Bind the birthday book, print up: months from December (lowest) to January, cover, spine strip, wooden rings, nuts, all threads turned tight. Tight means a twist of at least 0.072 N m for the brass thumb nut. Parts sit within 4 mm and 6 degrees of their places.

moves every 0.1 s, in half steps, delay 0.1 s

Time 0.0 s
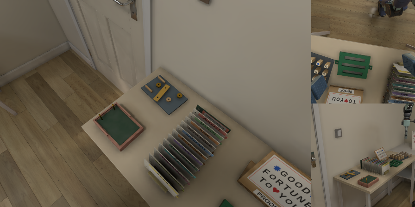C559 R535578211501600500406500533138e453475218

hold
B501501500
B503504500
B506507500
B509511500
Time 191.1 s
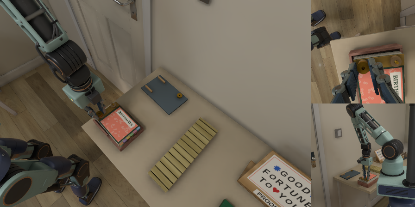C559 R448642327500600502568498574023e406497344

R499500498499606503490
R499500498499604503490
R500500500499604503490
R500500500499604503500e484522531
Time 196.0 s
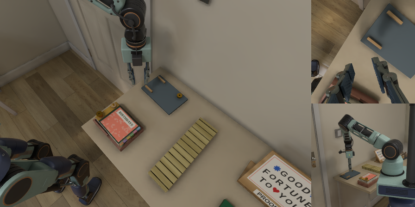C559 R486636364500600500599500512038e410519359

R536508537502464499500
R538514536500464500500
R536520537500462500500
R537526534501462497500
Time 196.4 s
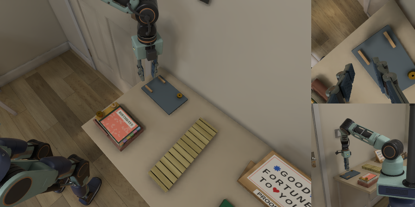C559 R494638371499600500592501540038e416527357

R537532534501464497500
R536538537502464499500
R535540535502466499500
R530530526502472499500
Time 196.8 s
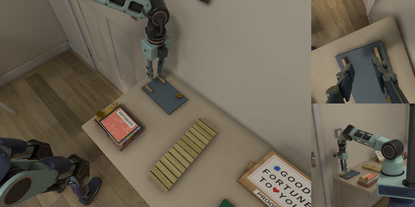C559 R502646379500600500577500564038e424539355

R519520519502480499500
R509510511502490499500
R504504502
hold
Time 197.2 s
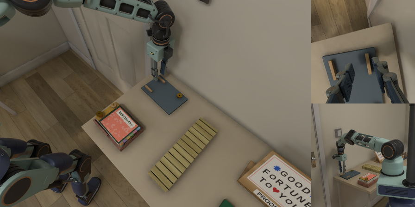C559 R505650383500600500568500573038e428548352

hold
hold
B498496500
B495489500
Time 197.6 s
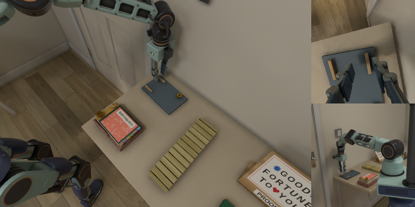C559 R505649382500600501568499573038e428548352

B492482500
B490476500
B488471500
B486469499
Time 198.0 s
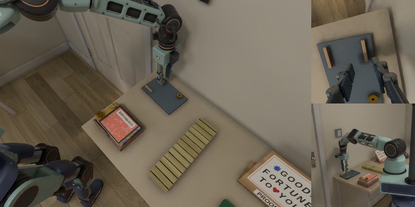C559 R512649376500600501568499573038e434548347

B486468499
R498500501 B486468500
B488471500
B490476500
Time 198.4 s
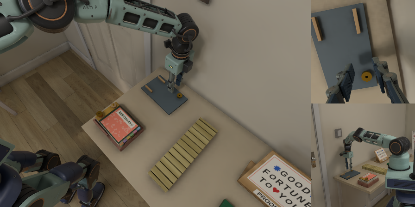C559 R523650365500600501569499573038e445548336

B492482500
B495489500
hold
hold
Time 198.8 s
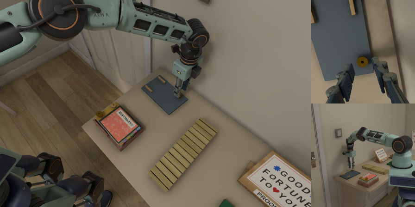C559 R529650360500600501569499573038e452548330

R498502501 B500500500
R499514498
R499528498
R498534501
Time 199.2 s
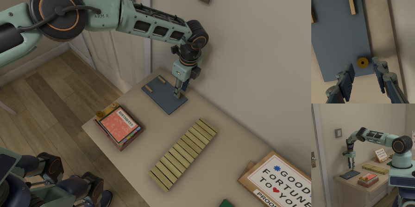C559 R528652360500600501569499573038e452549330

R498534501
R500524500500498500500
R501512502
hold
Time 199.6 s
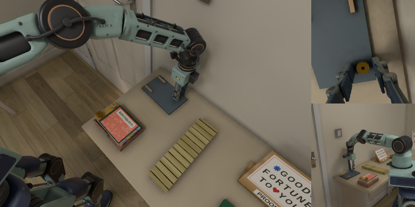C559 R528658360500600501568500573038e453553329

R500502500
R500502500500500500479
hold
hold
hold
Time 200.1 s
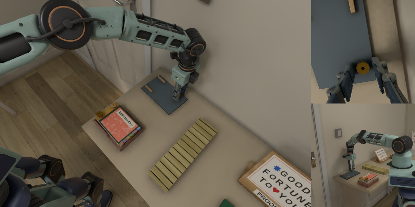C559 R528658360500600500568500573032e453554329

hold
hold
R500496500500500500493
R500476500500494500500
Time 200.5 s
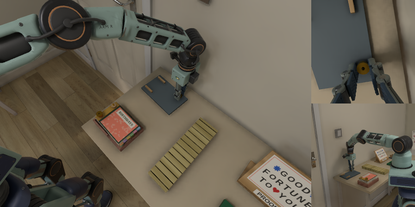C559 R528658360500600501568499573022e453554329

R497450499500486500500
R485426495500476500500
R469416491500468500500
R447428483498462501500
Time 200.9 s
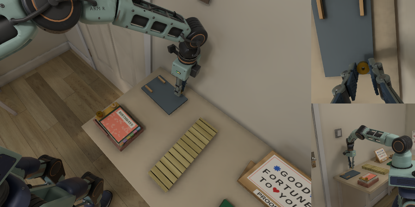C559 R526646359501600501557498582022e451544330

R427454476498462501500
R411472472499462503504
R404480469499460503500e442418505
R404486469498460501500e444424496
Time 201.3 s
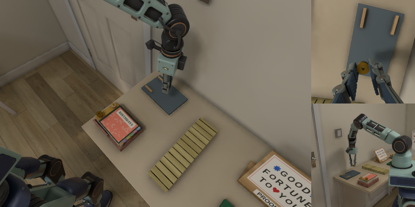C559 R510636354501600502531498595022e439521333

R404486469498462501500e451428488
R404484469499462503500
R403484467499462503500
R404486469498462501500
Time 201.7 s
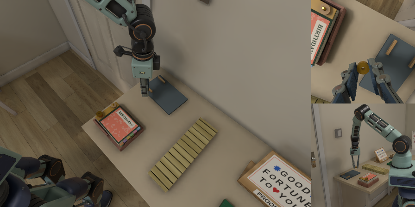C559 R488632347500600502501498600022e428504330

R405488471498462501500
R404494469501462502500
R410500471501464502500
R429504475498470501500
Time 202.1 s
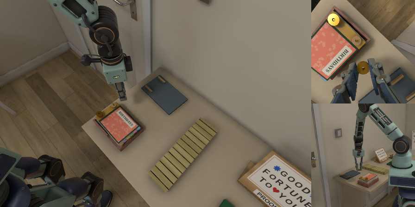C559 R468630341501600503473498596022e418491323

R448506484498472501500
R473506493498444501500
R492502495500410500500
R502500499500398500500
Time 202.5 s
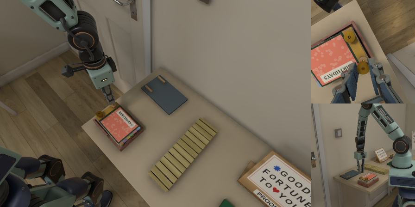C559 R458632338500600501440499580022e416486318

R503500501500394500500
R501500502502394499500
R500500500502394499500
R499500498502394499500
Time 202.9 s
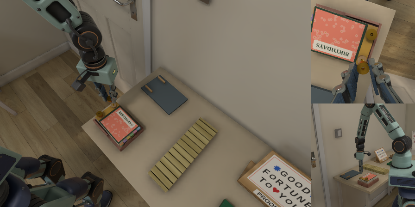C559 R458632338500600502401500511022e422485312

R500500500502396499500e518498480
R500500500501394497500
R500500500499392498500
R500500500499394498500
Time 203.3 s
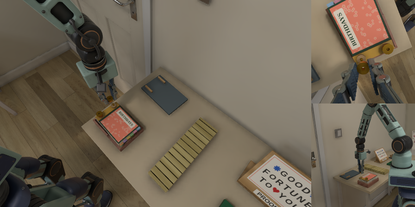C559 R458632338500600502423501436022e426485307

R500500500502394499500
R500500500502394499500
R500500500500394500500
R500500500500396500500
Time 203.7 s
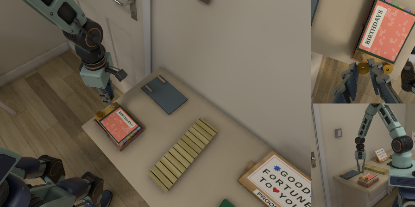C559 R458631338500600502495502400022e432485301

R500500500502402499500
R502500499502438499500
hold
R500500500500496500500
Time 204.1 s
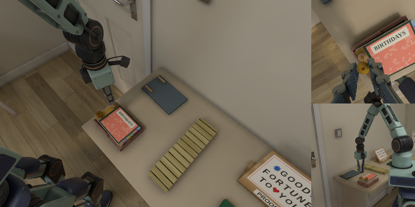C559 R458631338500600502550502413022e437486296

hold
hold
R501514502
R504530502
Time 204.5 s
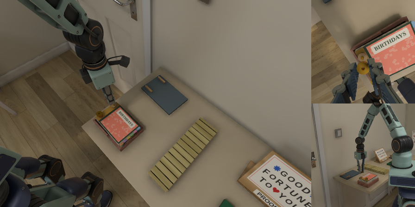C559 R458632338500600502550502414022e437487296

R505536504
R504530502
R501516502
R500504500
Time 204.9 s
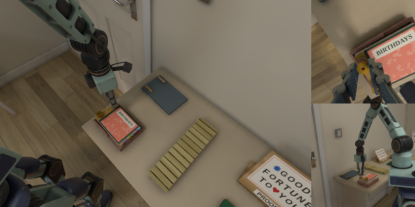C559 R459639338499600502550502414022e440491299

hold
hold
R500508500
R500516500500508500500
R500512500500546500500
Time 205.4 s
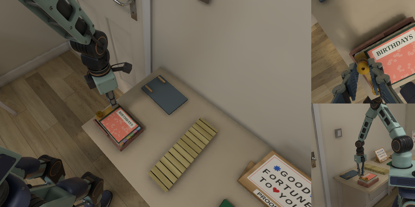C559 R459639338500600502550502413022e441492300

R502504499498588501500
R502500499498608501500
R502498499500608500500
R501498497498608501500
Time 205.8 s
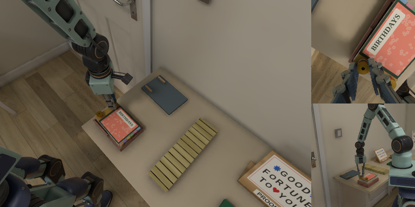C559 R459641338499600502496502400022e438492305

R501500497498608501500e470498532
R499500498498608501500
R499500498498608501500
R499500498499610503500
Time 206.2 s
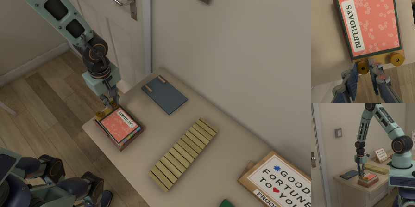C559 R459641338500600502424501436022e432491311

R499500498499610503500
R499500498499610503500
R497500499499610503500
R498502501499610503500e470506535
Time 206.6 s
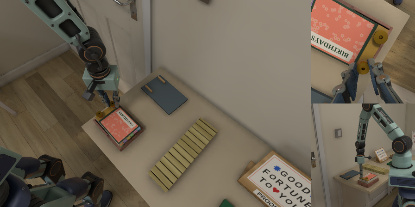C559 R459641338500600502401500514022e427491317

R498502501499610503500
R499500503499608503500
R498500501501608502500
R498500501501608502500
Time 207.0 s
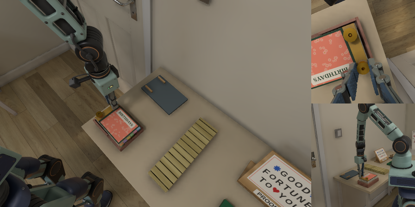C559 R459641338500600501444499583022e420493324

R498500501501608502500
R501498502501612502500
R499500503499610503500
R501500502499608503500
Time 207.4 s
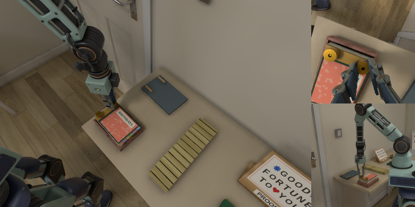C559 R459641338500600502524498597022e414495330

R501500502498610501500e465522535
R501498502500608500500
R501498502500608500500
R502500499499612503500
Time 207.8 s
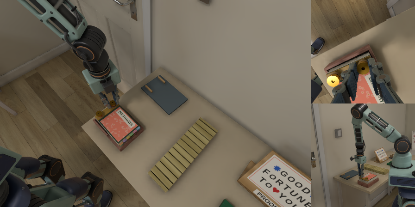C559 R459641339500600502588499548022e408500337

R502502499499610503500
R501500502498608501500e470528528
R500500500498602501500
R500500500498562501500
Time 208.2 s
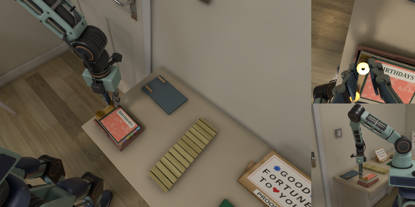C559 R459641338500600502594501467022e402505342

R502500499500522500500
R502500499500504500500
hold
hold
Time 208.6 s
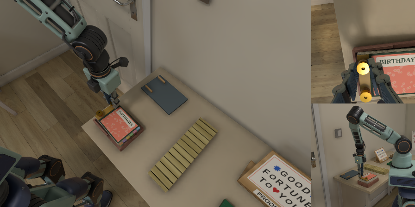C559 R459641338500600502581501441022e400506344

R500500500500500500511
hold
hold
hold
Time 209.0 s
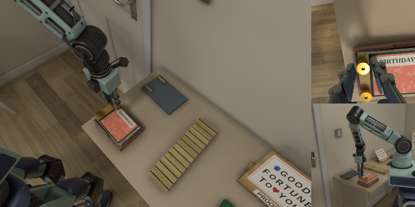C559 R459641339500600502581501441033e400506344

R500502500500492500500
R497502499500454500500
R497500499500412500500
R499498498499392498500e521480480
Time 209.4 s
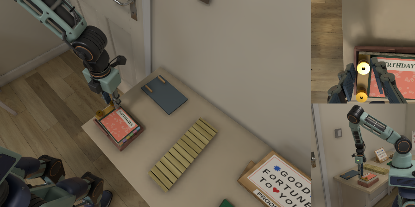C559 R459641338500600502593501463033e401505343

R500498500501390497500
R498500501502390499500
R501500497502390499500e527482475
R502500499501390497500
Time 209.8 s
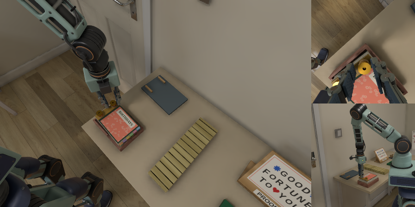C559 R459641338500600502590499543033e407500338

R499500498499388498500
R500500500500392500500
R500500500502390499500
R502500499502392499500
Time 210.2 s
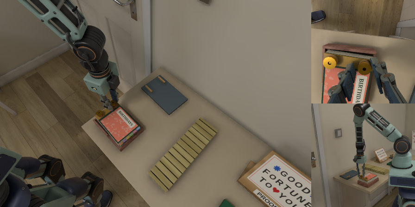C559 R459641338500600502528498596033e412497332

R499500498499390498500
R500500500499388498500
R500500500502392499500
R500500500502392499500
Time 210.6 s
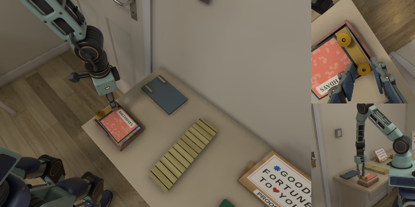C559 R459641338500600502447499585033e419493325

R500500500500392500500
R500500500500390500500
R502500499502390499500e523496477
R500500500502392499500
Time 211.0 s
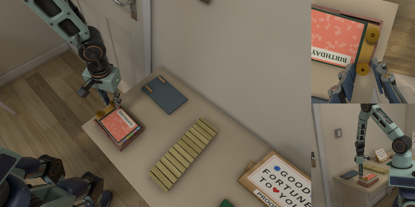C559 R459641338499600502402499518033e426492318

R498500501501390497500
R500500500501390497500
R499500498500392500500
R500500500500390500500
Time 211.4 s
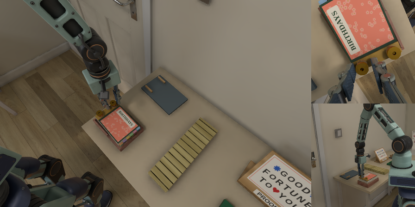C559 R459641338500600502421501438033e430491313

R502500499501392497500
R500500500501390497500
R500500500500390500500
R500502500500392500500
